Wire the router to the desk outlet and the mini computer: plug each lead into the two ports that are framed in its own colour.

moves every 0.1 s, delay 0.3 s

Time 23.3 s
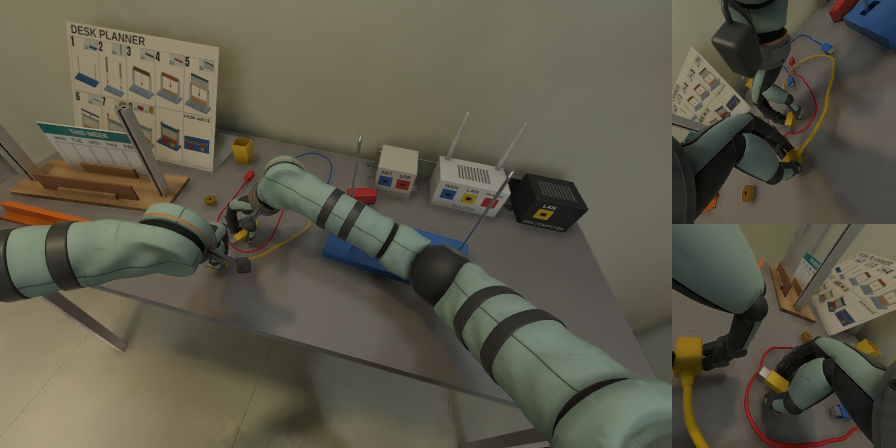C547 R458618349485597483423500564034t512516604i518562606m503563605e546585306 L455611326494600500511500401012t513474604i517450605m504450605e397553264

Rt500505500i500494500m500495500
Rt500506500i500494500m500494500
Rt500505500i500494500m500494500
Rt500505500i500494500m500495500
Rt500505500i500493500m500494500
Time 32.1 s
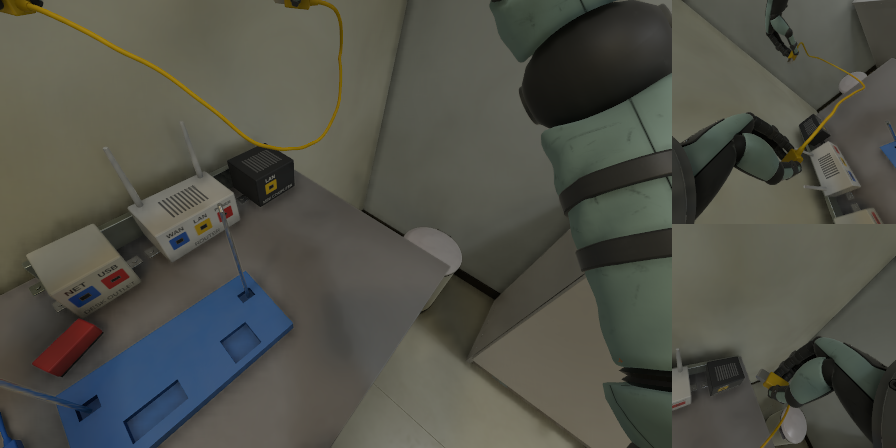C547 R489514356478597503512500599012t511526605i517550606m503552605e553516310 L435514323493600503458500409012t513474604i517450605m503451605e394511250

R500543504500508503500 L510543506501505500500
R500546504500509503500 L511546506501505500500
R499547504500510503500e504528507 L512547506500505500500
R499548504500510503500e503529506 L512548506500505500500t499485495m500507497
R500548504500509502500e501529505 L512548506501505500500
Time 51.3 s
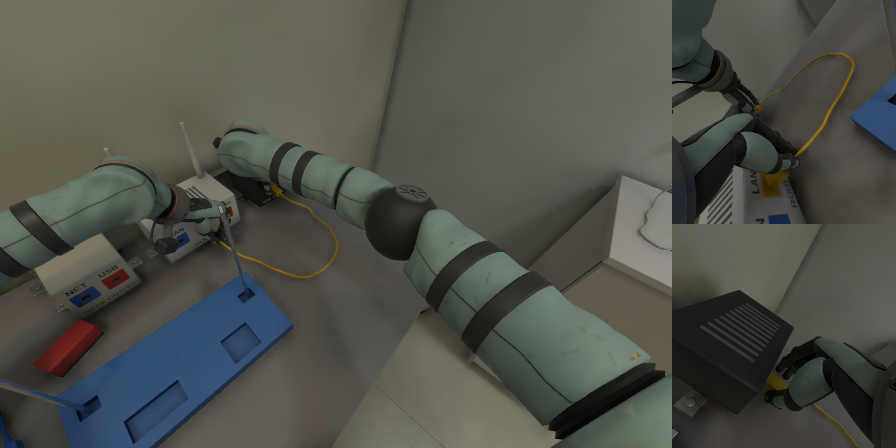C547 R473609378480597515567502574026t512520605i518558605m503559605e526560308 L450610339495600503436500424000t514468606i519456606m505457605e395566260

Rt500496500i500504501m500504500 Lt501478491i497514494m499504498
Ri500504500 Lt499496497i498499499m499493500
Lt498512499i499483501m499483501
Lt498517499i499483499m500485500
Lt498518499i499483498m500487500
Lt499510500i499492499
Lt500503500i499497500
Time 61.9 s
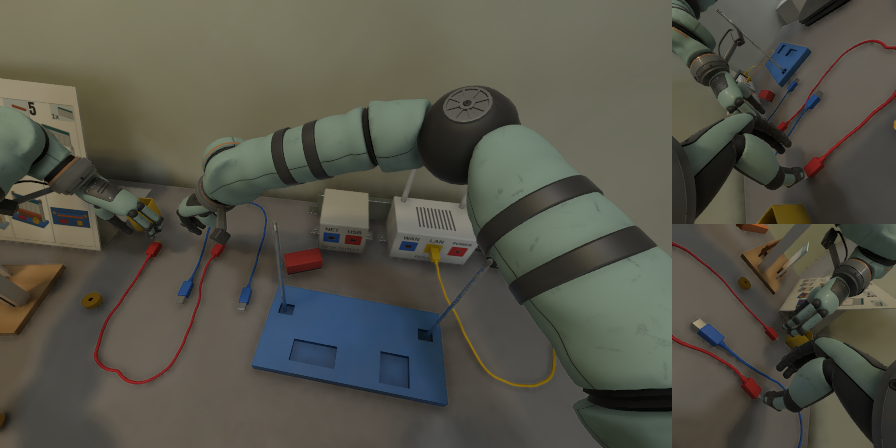C547 R447604338504599516403500523030t512518605i518561605m503561605e535532311 L416604335501600507400500506030t513482604i518439606m503439606e399562264

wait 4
R502509498 L502508498500501500500
R502520498 L502519498
R502524499 L501523498
R501522499 L501522499
R502517499 L501517498500500501500
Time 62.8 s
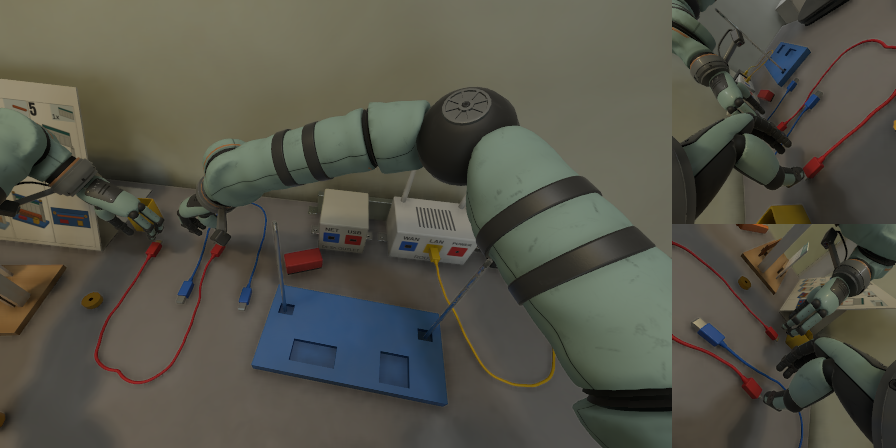C547 R447606338504599516403500523030t512518605i518561605m503561605e535533312 L416606335501600507400500506030t513482604i518439606m503439606e400563265

R502512498 L502510498
R501505498 L502504498
R501500499 L501500498
hold
hold
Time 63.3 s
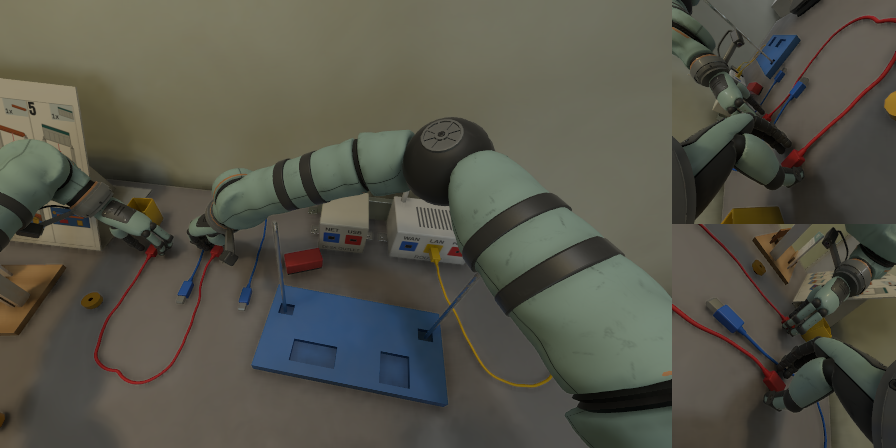C547 R448618338504599516403500523030t512518605i518561605m503561605e533541312 L416618335500600507400500507030t513482604i518439606m503439606e402568265

Rt500503500i500498500m500497500 Lt500498501i500504500m500504500
Rt500506500i500495500m500495500 L501498498500501500500t500496501i500506500m500506500
Rm500495500 Lt500495501i500506500m500506500
Rt500506500i500495500m500495500 Lt500494500i500506500m500506500
Rt500505500i500495500m500495500 Lt500494500i500506500m500506500
Rt500505500i500495500m500494500 Lt500494500i500506500m500506500
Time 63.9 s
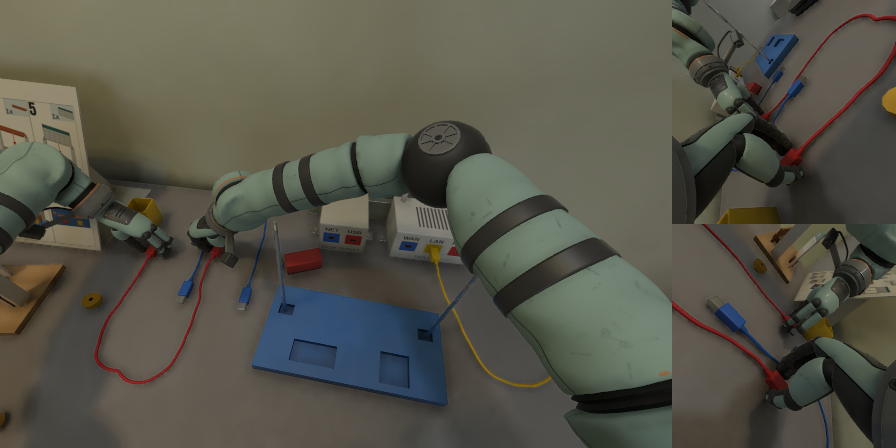C547 R448618338504599516403500523024t512521605i518558605m503557605e533541312 L416618335500600507400500508024t513480605i518443606m503443606e403568265

Rt500506500i500495500m500494500 Lt500498499m500506499
Rt500504498i499498499m500499499 Lt500494498i500504499m500502499
Rt501511496i499495498m501498498 Lt501487496i499507497m500503498
Rt502517494i499491497m501496497 Lt502481494i499510496m500504498
Rt502517494i500490496m501494497 Lt502481494m500505497
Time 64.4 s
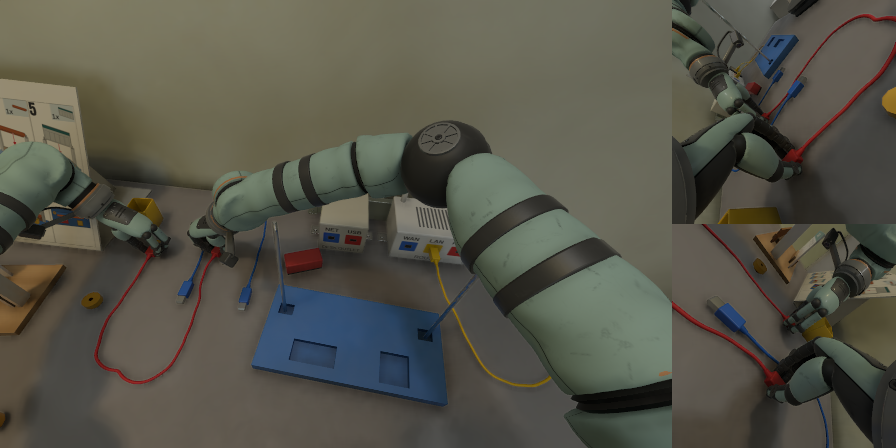C547 R448618338504599516403500523014t513526606i518552606m503552606e533541312 L416618335500600507400500508014t513476605i518449606m503450606e403568265

Li500511496m500506497
hold
Ri499490497
R501496498 L501496498
R501485498e500492499 L502486498
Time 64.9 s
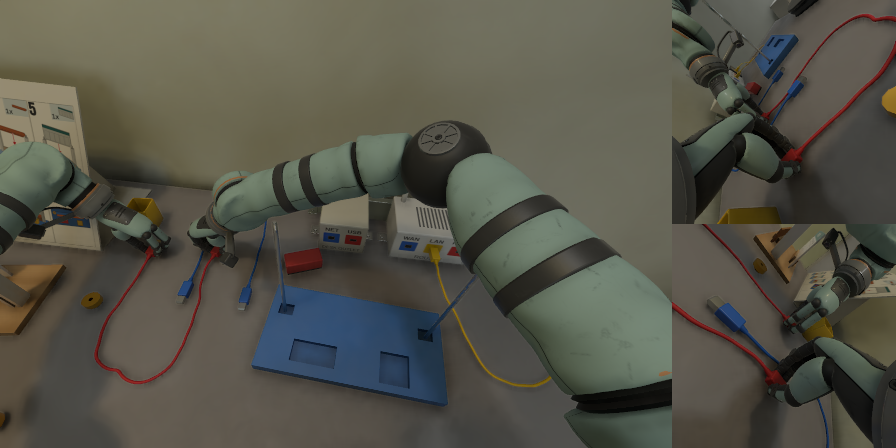C547 R448618338504599516403500523012t513528604i518552605m504552605e533541312 L416618335500600507400500508012t513474605i518450606m503449605e403568265

R502472499e503483499 L503473497
R504459497 L505461496501499500500
R506450496 L506453496500498500500
R509447495 L509449497500496499500e494475500
R514448493 L512450498500494499500
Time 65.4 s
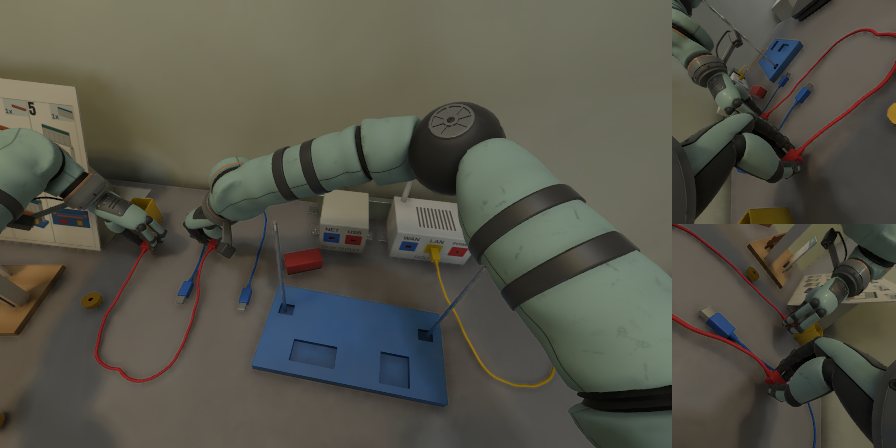C547 R448610338504599516403500523012t513528604i518552605m504552605e534536312 L417610335500600507400500507012t513474605i518450606m503449605e401566264

R520450491500499500500 L514450498500492500500
R524452490 L516451498500489500500
R527453489499499500500e529475493 L518451498500487500500
R528454489499499500500 L519452498500486499500
R528454488500499500500 L520452498500486499500
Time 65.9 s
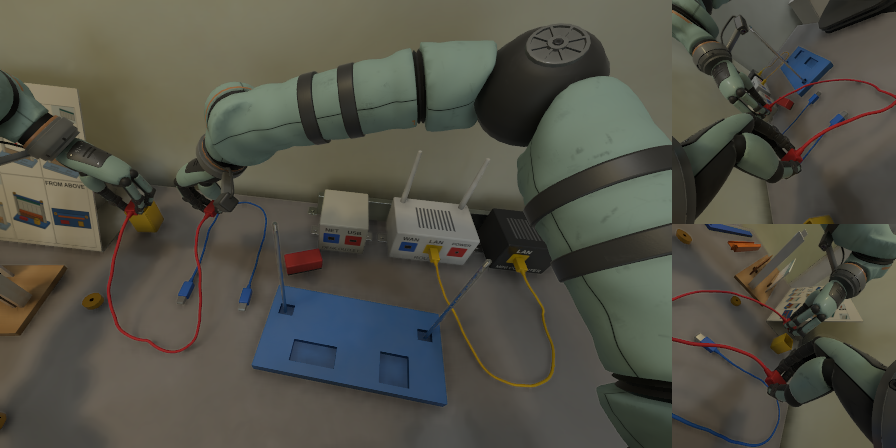C547 R455582335503599517403500522012t513528604i518552605m504552605e545520311 L422584335499600507400500496012t513474605i518450606m503449605e395554262

R529454488500498500500 L520452498500485500500
R529455488 L519452497500485500500
R529455488499499499500 L516452496500485500500
R528454489e524486486 L510451490500484499500
R528455488500499500500e523487485 L502453484500483499500
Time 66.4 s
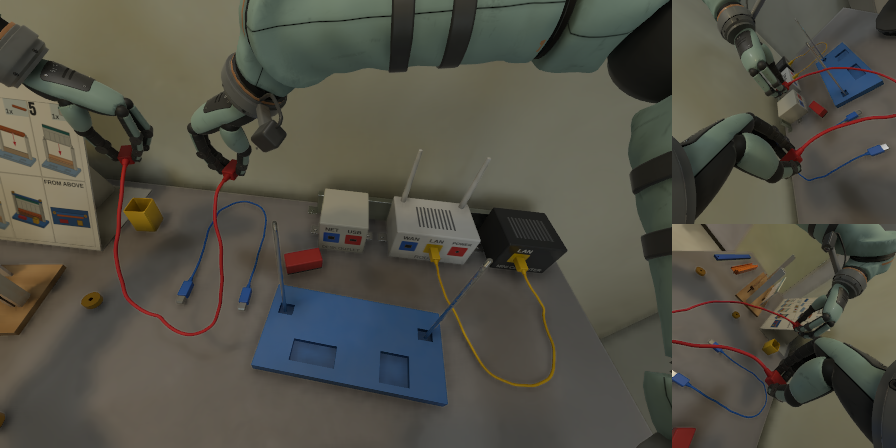C547 R470557329502599517402499520012t513528604i518552605m504552605e563506305 L432557334497600507405500468012t513474605i518450606m503449605e393541261

R527455488500499500500e521490486 L493458478500483500500
R526457489499499499500e517492488 L486464475500485500500
R522463491499499499500e513493490 L483473476500488500500
R519469493 L483480479500490500500
R515475494500499500500 L487485483500492500500
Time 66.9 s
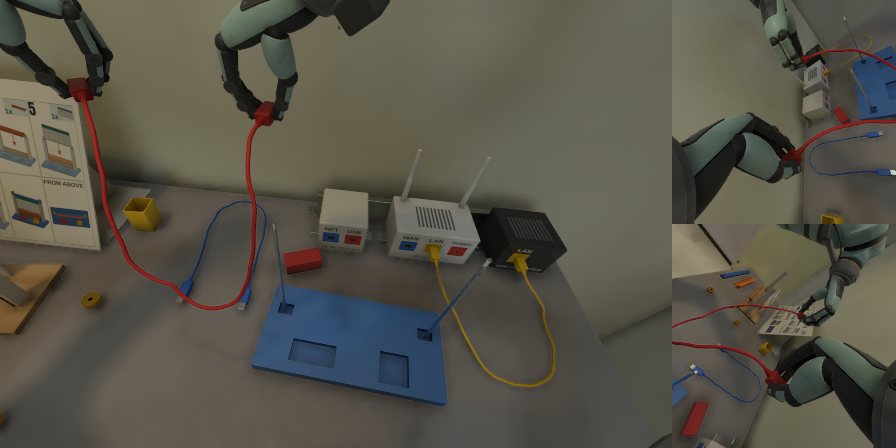C547 R485532323502599517402499518012t513528604i518552605m504552605e577499297 L433532326496600506420500440012t513474605i518450606m503449605e391526255

R511482495 L491488488500495500500
R506490497 L495493493
R502496499 L499497497
hold
hold
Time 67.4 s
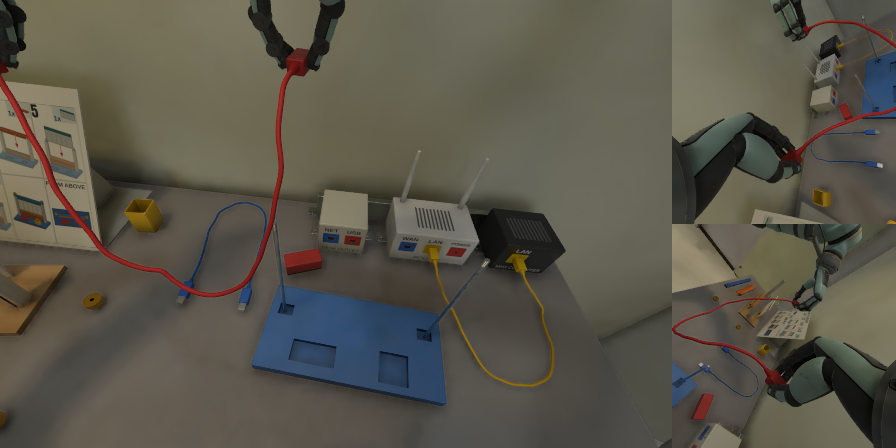C547 R494519320502599516401499516012t513528604i518552605m504552605e584496292 L426524318495600506430501428012t513474605i518450606m503449605e386520245

hold
hold
hold
L501498499500499500500
hold
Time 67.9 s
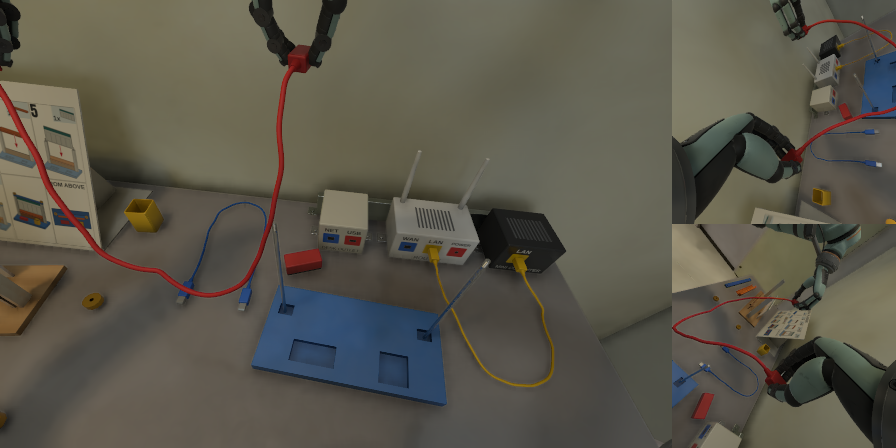C547 R494519320502599516401499516012t513528604i518552605m504552605e584496292 L426524317495600505430500429012t513474605i518450606m503449605e386520244

Lt501482494i499512495
R500499498
hold
hold
R501499499t501515495m499494498
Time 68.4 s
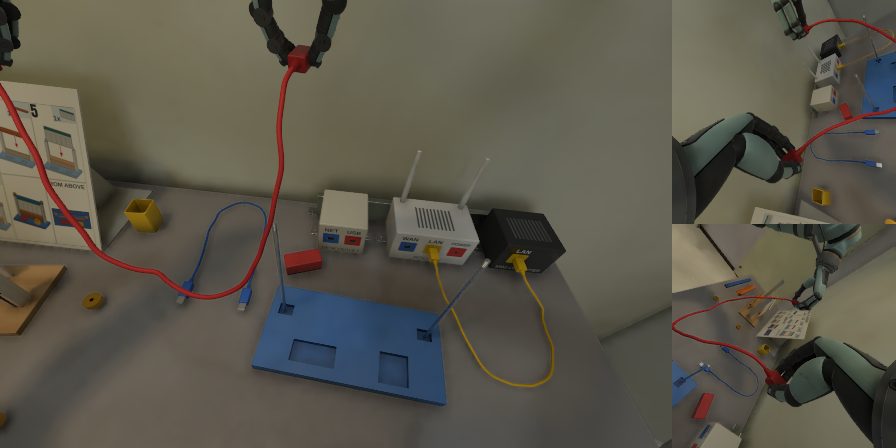C547 R494519320502599516401499516012t513528604i518552605m504552605e584496292 L426524317495600505431500428012t512474605i518450605m503449605e386520244

hold
B500499498
B500497489
B500492475
B500487460
B500484447
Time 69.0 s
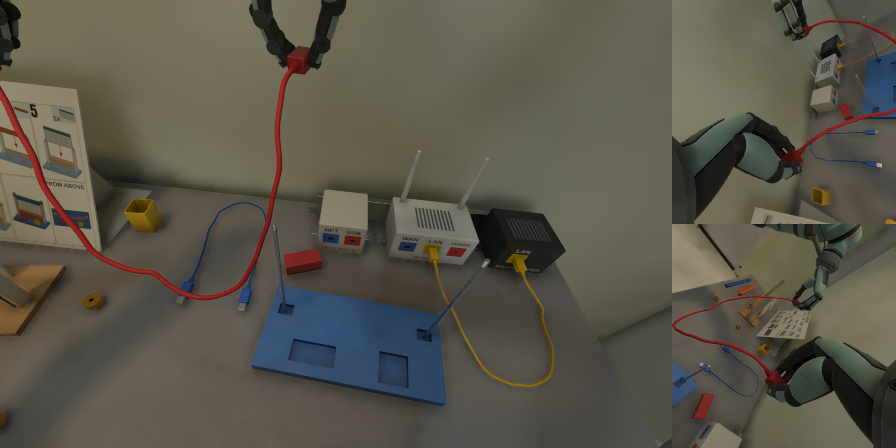C547 R494519320502599516401499516012t513528604i518552605m503552605e584496292 L426524317495600505431500428012t512474605i518450605m503449605e386520244

L505498500 B500481438
B500479433
B500479433
B500481437
B500483445
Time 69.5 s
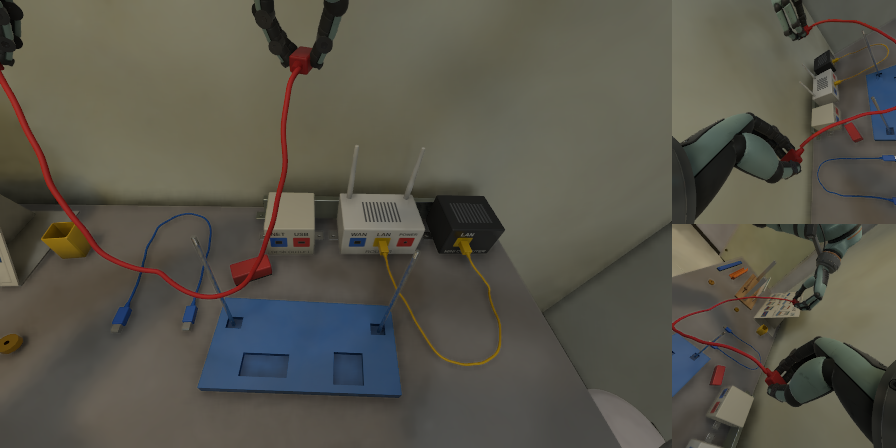C547 R494520320502599516401499517012t513528604i518552605m503552605e584496292 L426524317495600505431500428012t512474605i518450605m503449605e386520244

B500487456
B500491471
Rt500515495m501495498 B500496487
hold
hold
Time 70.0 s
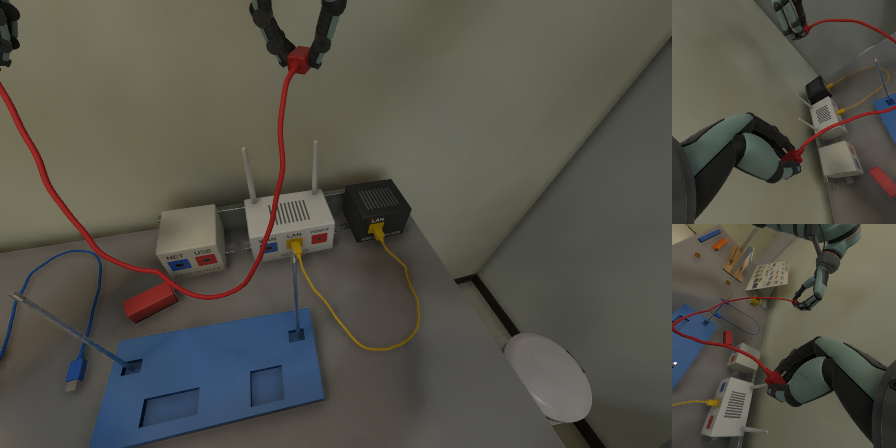C547 R494519320502599516401499516012t513528604i518552605m503552605e584496291 L425524317494600505431500428012t512474605i518450605m503449605e385520245

hold
hold
hold
hold
hold
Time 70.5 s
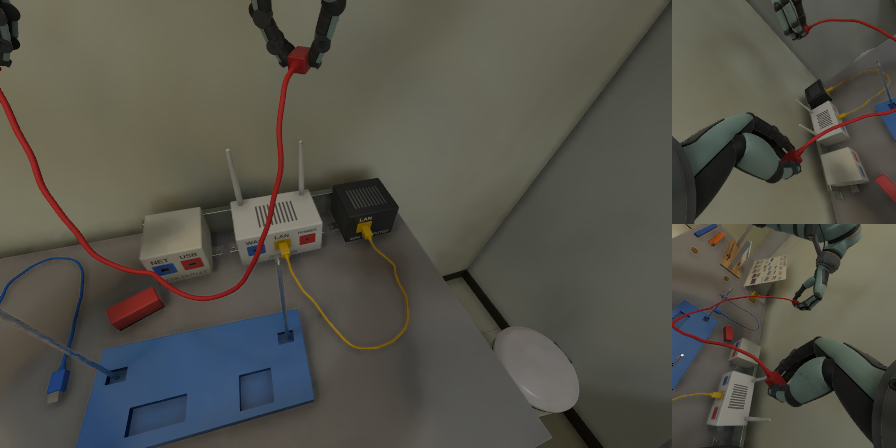C547 R494519320502599516401500516012t512528604i518552605m503552605e584496292 L426524317495600505431500428012t512474605i518450605m503449605e386520244

hold
hold
hold
hold
R512500504 L511501506t503482494m501505498
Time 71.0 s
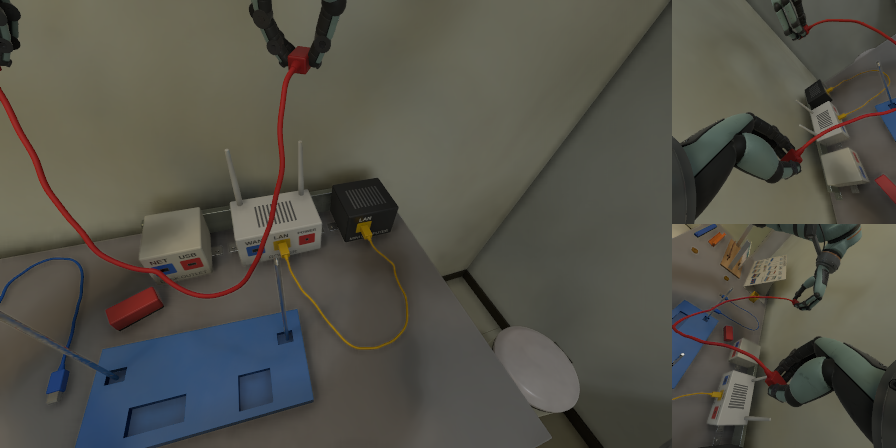C547 R494519320502599516401499516012t512528604i518552605m503552605e584496292 L426524317495600505431500428012t512474605i518450605m503449605e386520244

R524504510500499500500 L522505512500501500500
R529517514500496500500 L531515515500503500500
R526531514500493500500 L533526513500505500500
R515542509500490500500 L526536505501508500500
R502547503500488500500e509521509 L517543496501510499500
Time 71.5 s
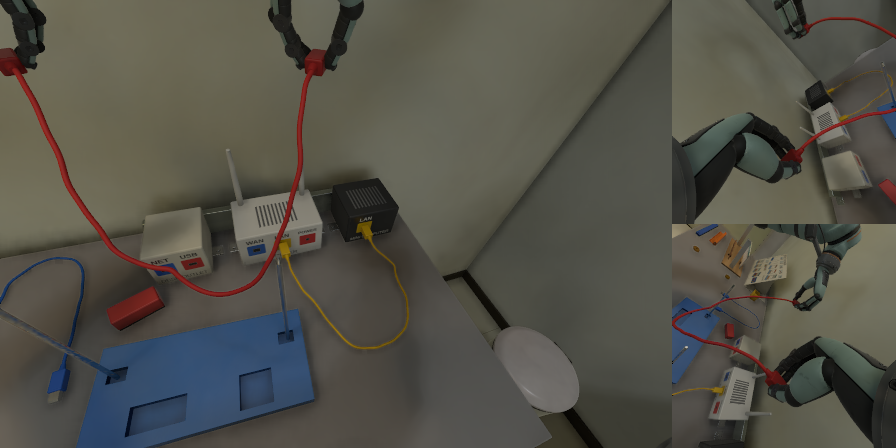C547 R499521322502599516401499516012t512528604i518552605m503552605e588498292 L430526320495600505430500429012t513474605i518450605m504449605e388520248

R495549500500488500500e502519511 L510546489500512499500
R493550499500489501500e500521513 L506547486500512499500
R493550499501489501500e498522514 L505547486500512499500
R494550500501488500500e495523515 L506548486500512500500
R495550500500489500500e493523515 L506548487500510500500
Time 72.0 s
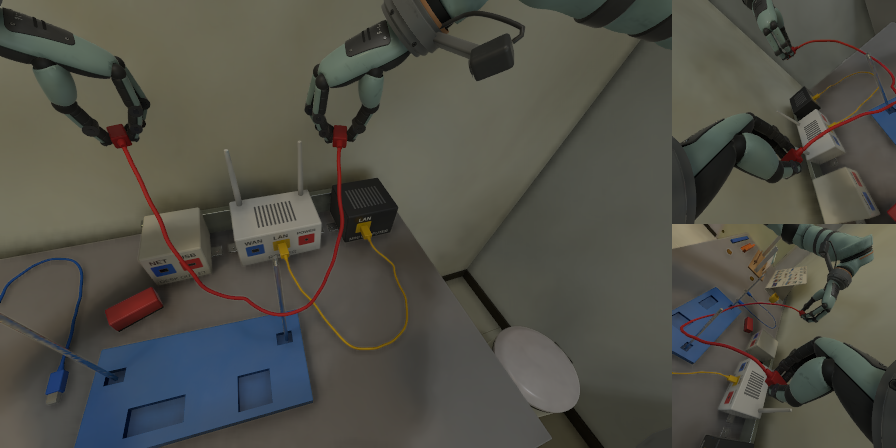C547 R504544327498599516400499497012t512528604i518552605m503552605e595510296 L442547322496600506419500441012t513474605i518450605m504449605e387532252

R495549500500490501500e492525515 L504548490500508499500
R495549500500491501500e492525515 L503548492499507499500
R496550499500493500500e491526513 L503549493499505500500
R498549499500495500500e491527512 L502547496
R499545499500496500500e492526510 L500544498500501500500
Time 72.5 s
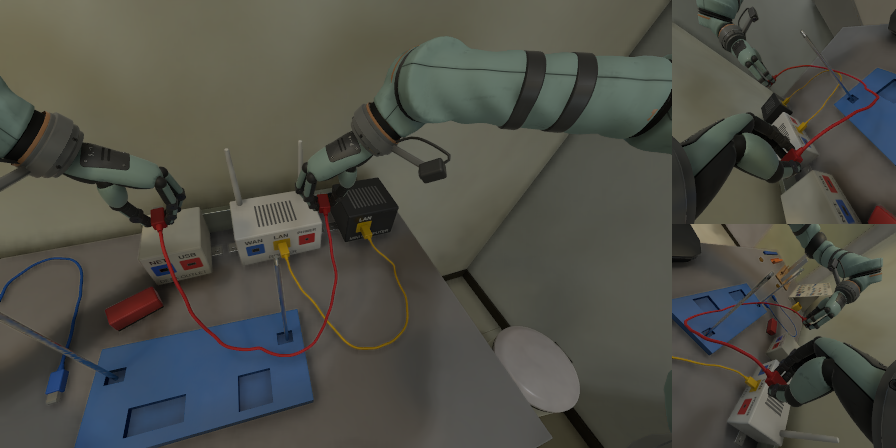C547 R501573327494598516403498476012t512528604i518552605m503552605e594523303 L445574315498600508409502458012t513474605i518450605m504449605e382549248

R500539499e492522508 L501539498
R500534499e494518506 L500533498
R500525499 L500524499
R500518499 L500517499
R500508499 L500508499
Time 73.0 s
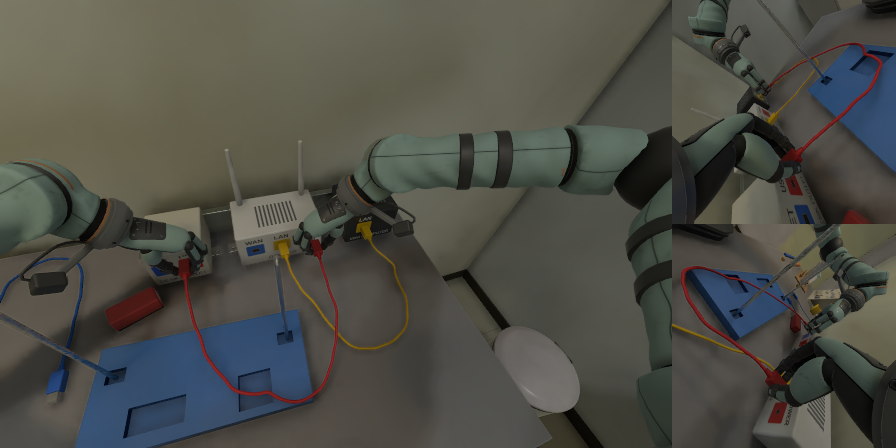C547 R499600327492599515406498466012t512528604i518552605m503552605e590536308 L446601314499600507407502463012t513474605i518450605m504449605e382564245

hold
hold
hold
R501499499
L500499500
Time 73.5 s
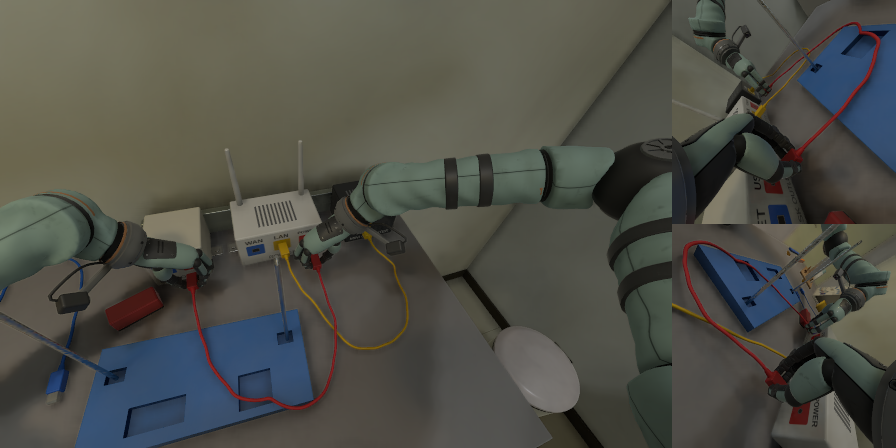C547 R499609327492599515406498467012t512528604i518552605m503552605e589540310 L446609314499600507407502463012t513474605i518450605m504449605e383569244

hold
hold
L500498499
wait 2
R496498508499498500500 L498498504500501501500
R492498516498497500500 L497498508500503501500
R493499516 L498498505
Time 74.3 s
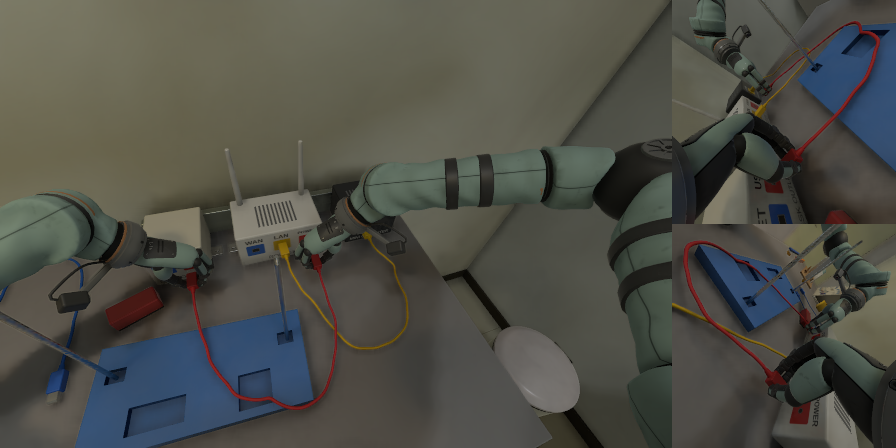C547 R499609327492599515406498467012t512528604i518552605m503552605e589540309 L446609314499600507407502463012t513474605i518450605m504449605e383569244

R495499512500499501500 L499498501
R498498505
hold
R501498499t502515495
hold
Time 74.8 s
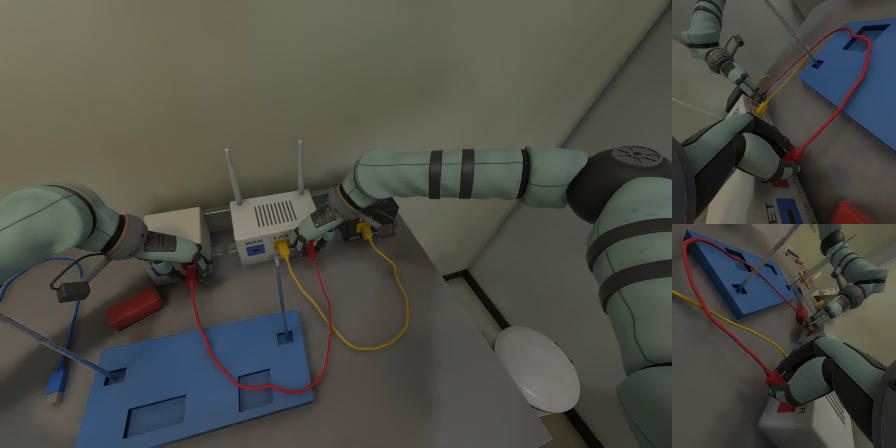C547 R496609334491599513407496463012t512528604i518552605m503552605e585544311 L445609316498600507406501466012t513474605i518450605m504449605e384569246

hold
hold
L500498500
L499499502
L499499503499500500500
L499498503
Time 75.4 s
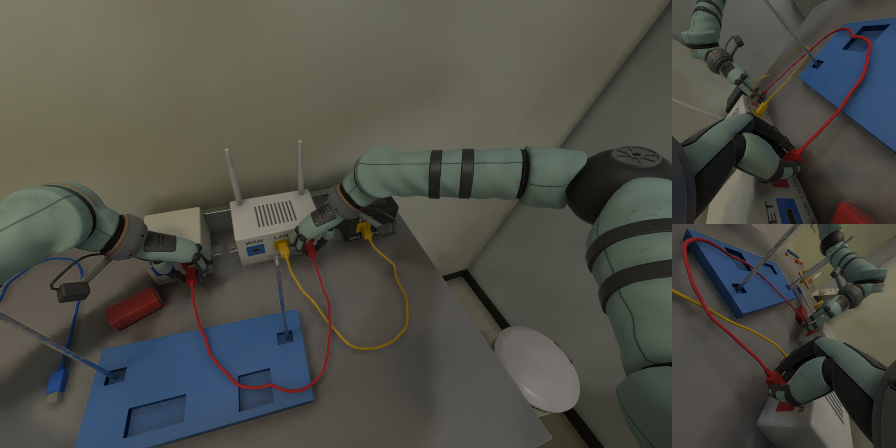C547 R496609335491599513407496463012t512528604i518552605m503552605e585544311 L445609316498600507406501465012t513474605i518450605m504449605e384569246

L499498504
L499499504
L498499504
L497499505
L497499506
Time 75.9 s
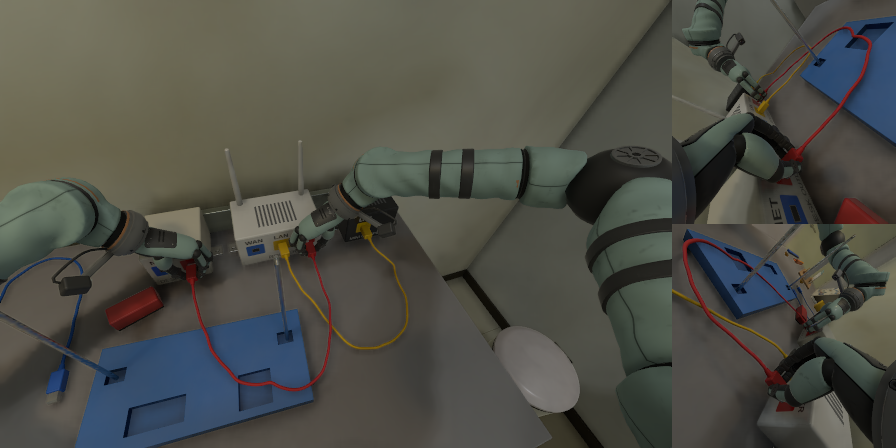C547 R496609335491599513407496463012t512528604i518552605m503552605e584544312 L444609318498600506406500466012t514474605i518450605m504449605e385569248

L500499499
Lt497483494i498514495m500505499
hold
hold
hold
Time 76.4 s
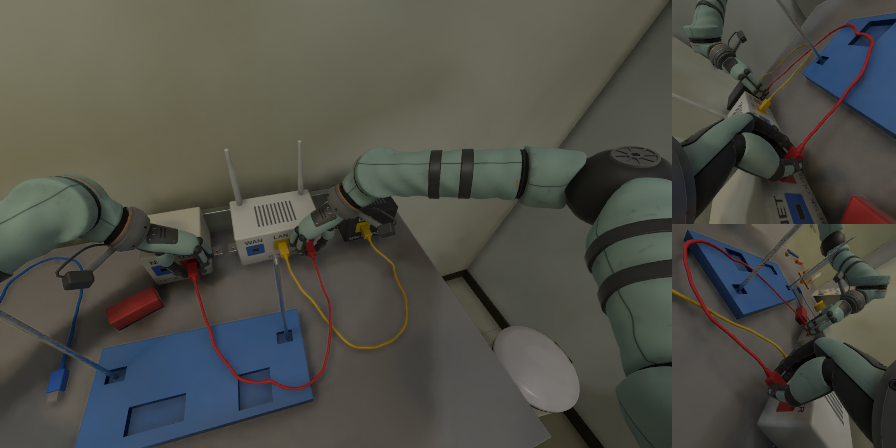C547 R496609335491599513407496463012t512528604i518552605m503552605e584545312 L444609319498600506406500466011t516473605i518449606m504449605e385569249

hold
L499499499t500479492i500516494m500507497
Lt501471486i500521490m501510495
Lt501470485i499522490
L499499501
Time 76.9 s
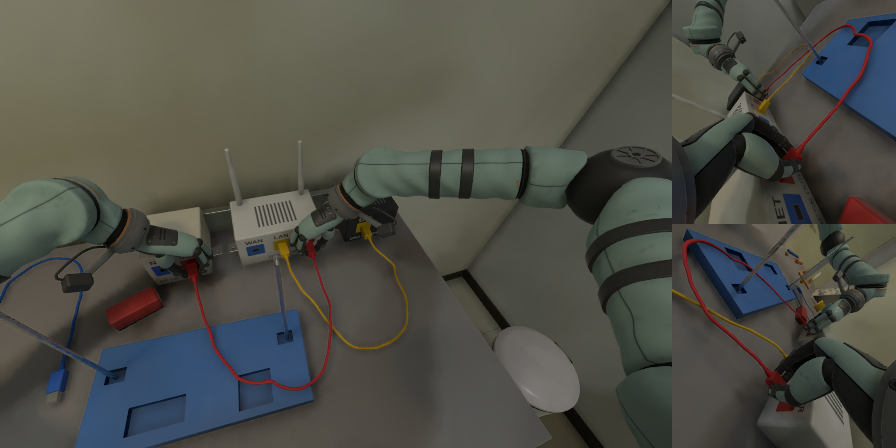C547 R496609335491599513407496463012t512528604i518552605m503552605e584544312 L444609319498600506406500466011t514473605i517449606m504449606e385569248

L498499503
L498499504
L498499505
L497499506
L497499506
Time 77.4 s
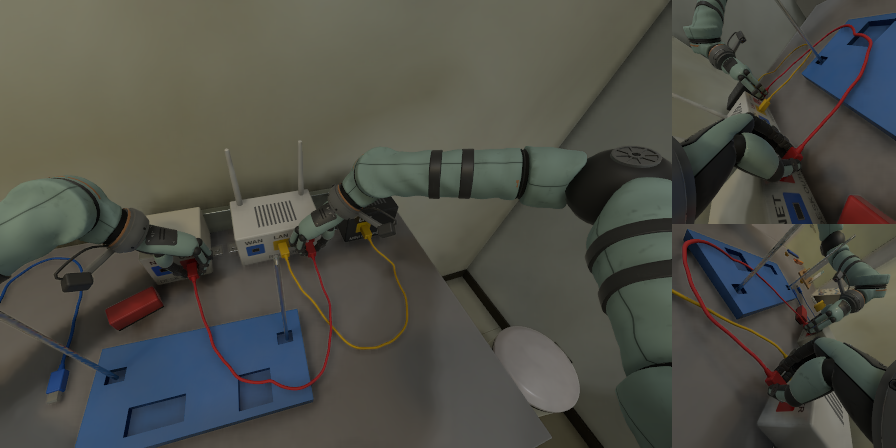C547 R496609335491599513407496463012t512528604i518552605m503552605e584544312 L444609319499600506406501466010t515472604i518449606m505449606e386569248

L500499500t500471486m499511495
hold
hold
hold
hold
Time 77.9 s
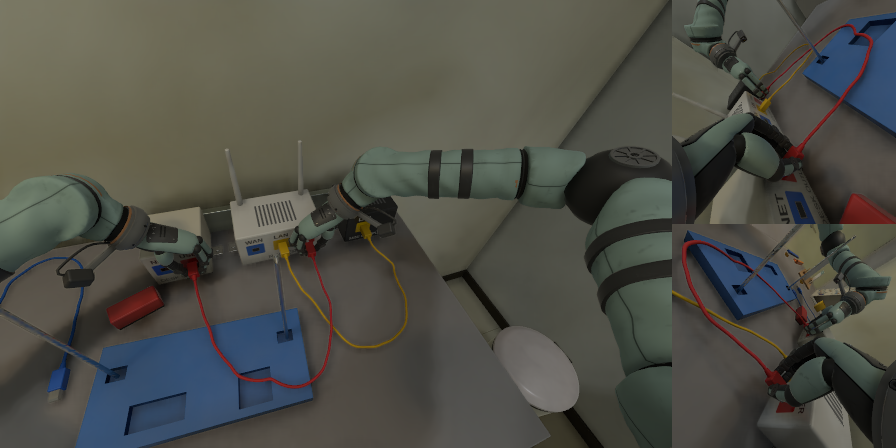C547 R496609335491599513407496463012t512528604i518552605m503552605e584545313 L444609320499600506406501466010t516472604i518449606m505449606e386569250

hold
L499499501500501500500
L498499502501505500500
L497499503501508500500
L497499503500506500500
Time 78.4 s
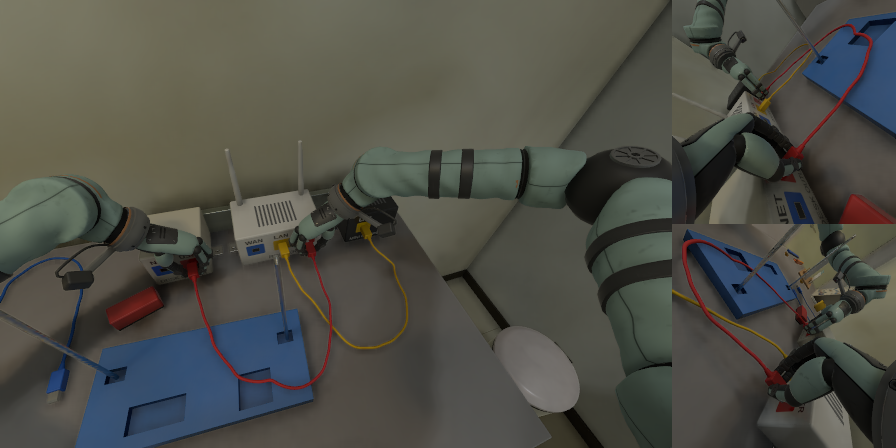C547 R496609335491599513407496463012t512528604i518552605m503552605e584544312 L444609320499600506406501466010t516472604i518449606m504450606e386569249

L497499503
hold
hold
L499499501t499472487i499520491m500509495
L499499499t498475489i499518492m500508496
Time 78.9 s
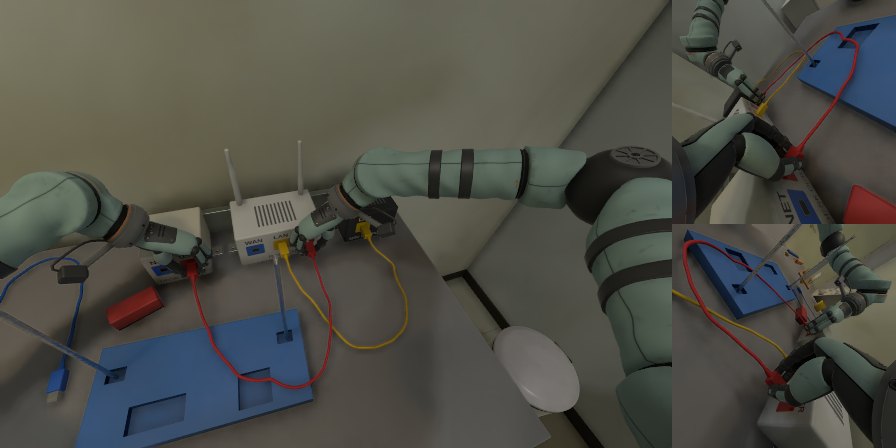C547 R496609335491599513407496463012t512528604i518552605m503552605e584545312 L443609320500600506403501475010t517472604i518449606m504450605e387569250

L499499499t498478491i500516494m500507497
Lt499480492
Lt499481493i500515495m500507497
hold
Lt498482494i500514495m500506497
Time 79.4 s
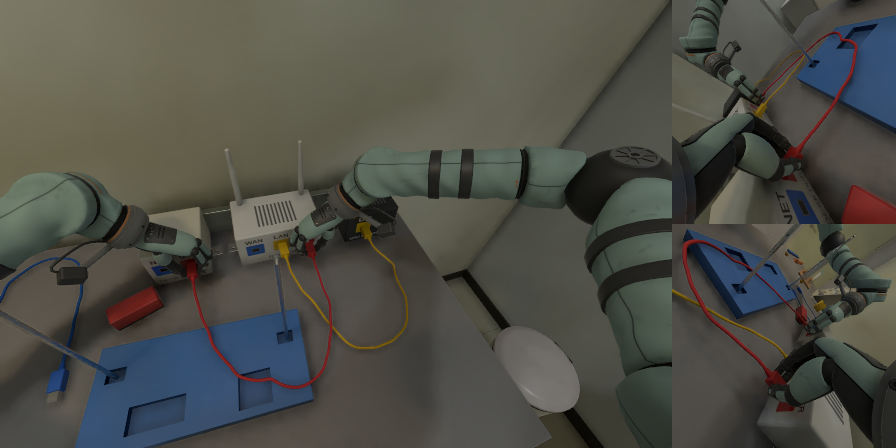C547 R496609335491599513407496463012t512528604i518552605m503552605e584545312 L444609320500600506403501475011t516472604i517448606m504449605e387569250

L500499498
L501499497t499482493
Li499513495
hold
Lt500482494i499512496
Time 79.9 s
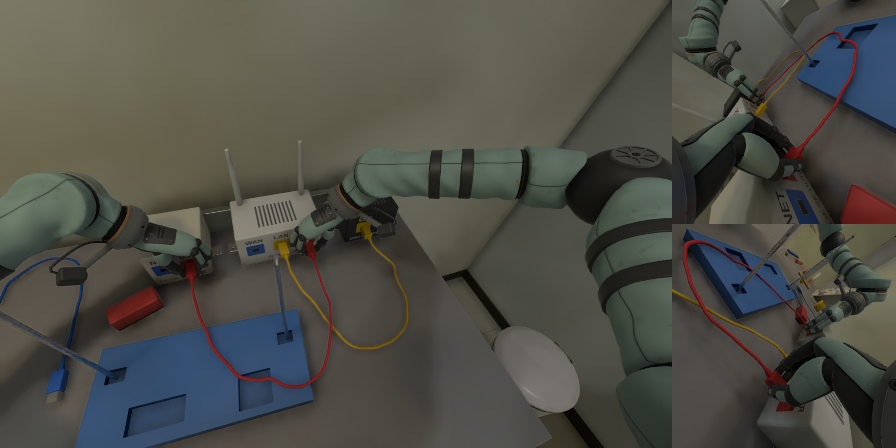C547 R496609335491599513407496463012t512528604i518552605m503552605e584544312 L444609319499600506403501474011t515473605i518449606m503449605e386569249

hold
Lt500486496i499509497m500504499
R500498501500500499500 Lt500495499i500503499m500501500
R499499503500499498500 Lt500501500i501500500m500499500
R499499503 Li501499500
R499498503 Lt500501500i500498500m500498500
R498498503 Lt500502500i500497500m500497500
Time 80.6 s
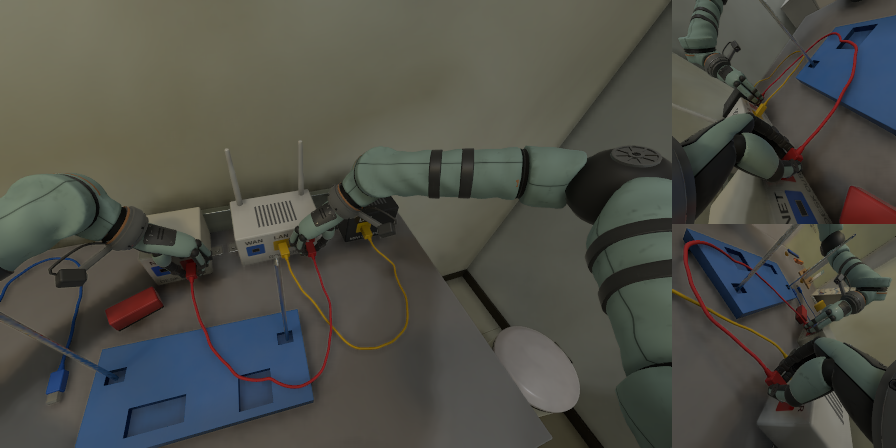C547 R496609335492599513407497463012t512528604i518552605m503552605e584544312 L444609319499600506403501474012t514474605i517449606m503449606e386569249

R498499504 Lt500505500i500493500m500494500
R499499505 Lt499505499i500494499
R499499505 Lt499503499i500497499
R498499506t499514495 Lm500498500
R501499499 Lt499500500
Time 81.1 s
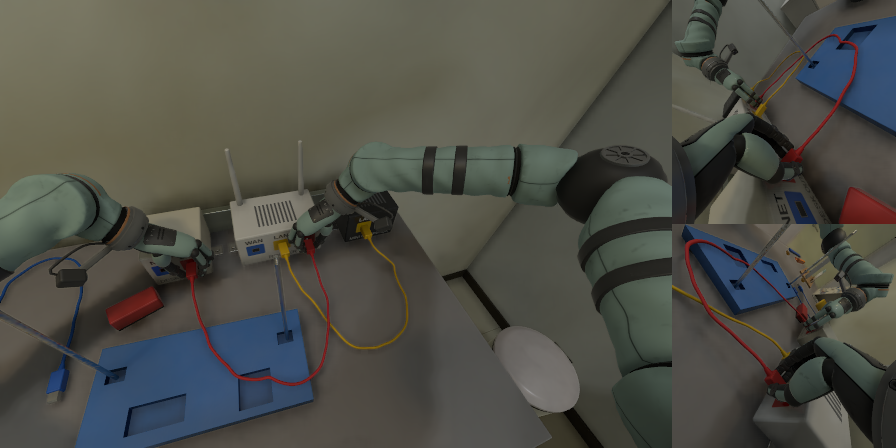C547 R495609337493599513407498462012t514528604i518552605m503552605e582545313 L444609319499600506403501474020t514477605i518445606m503445606e386569249

hold
hold
hold
R500498499
hold
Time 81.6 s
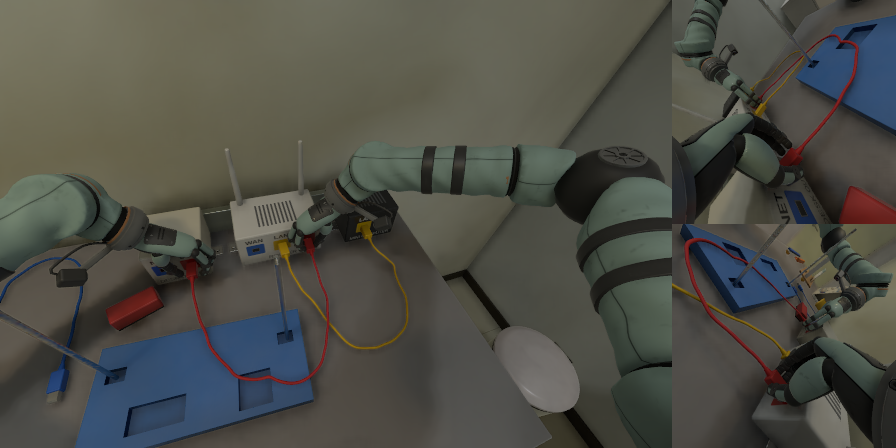C547 R495609337493599513407498463012t514528604i518552605m503552605e582545312 L444610319499600506403501474026t513480604i518442605m503441606e386569249

Rt499518494i500487495m500493498
Rt500526489i499481492m500490496
Rt500527488
R500498501t501528487i498481492
R499498503
R498499505
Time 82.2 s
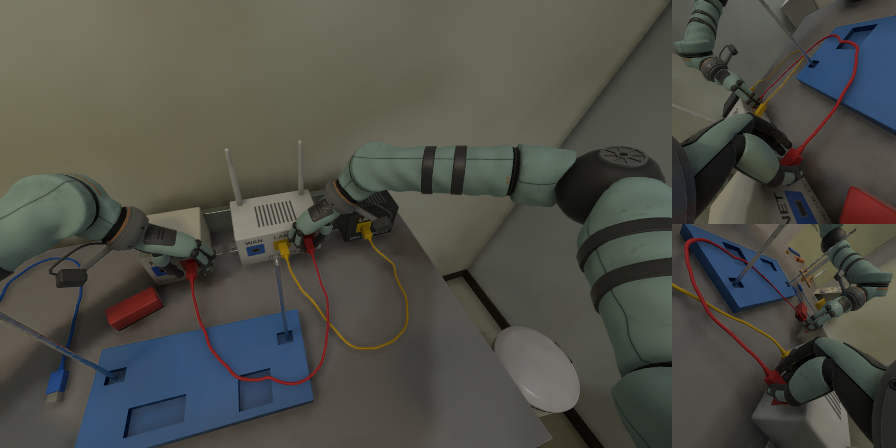C547 R495609337493599513407498463011t514528604i518552605m503551605e582545312 L444609319499600506403501474026t513480604i518442605m503441606e386569249

R498499507t500527487i501479490
R498499508
R498499507
R499499505t497528487i496483493
R500499500
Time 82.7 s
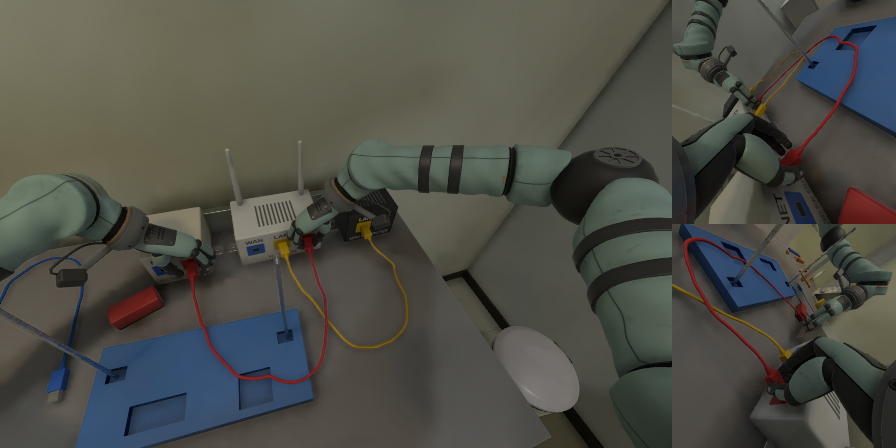C547 R494609339493599513407498462011t515528604i517552605m502551605e581546314 L444609319499600506403501474026t513480604i518442605m503441606e386569250

Rt501530485i496482492m501490495
hold
hold
hold
hold
